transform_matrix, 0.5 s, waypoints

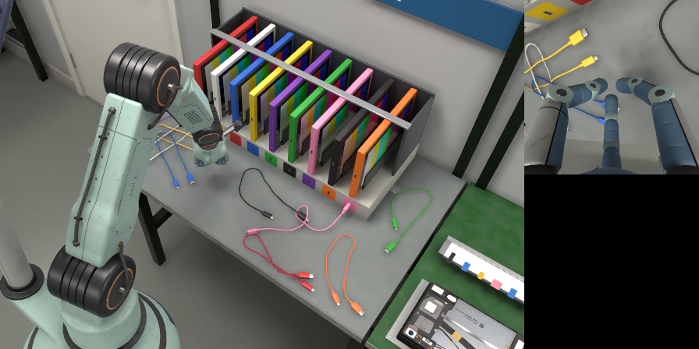R 470 168 73, 27 24 -93, -67 -65 -36, 13, tips 0 -14 147, 13 7 146, -13 7 147. Base. Camera -185 -526 1205, 48 38 -79, 61 -79 -1
matrix: 0.696 -0.666 0.268 0.470 -0.718 -0.652 0.243 0.168 0.013 -0.362 -0.932 0.073; gripper: 0.013; thumb: 0.000 -0.014 0.147; index: 0.013 0.007 0.146; middle: -0.013 0.007 0.147
base: 0.000 0.000 0.000

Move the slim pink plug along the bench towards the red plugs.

matrix: 0.967 -0.254 0.005 0.453 -0.232 -0.874 0.427 0.089 -0.104 -0.414 -0.904 0.068; thumb: 0.000 -0.015 0.147
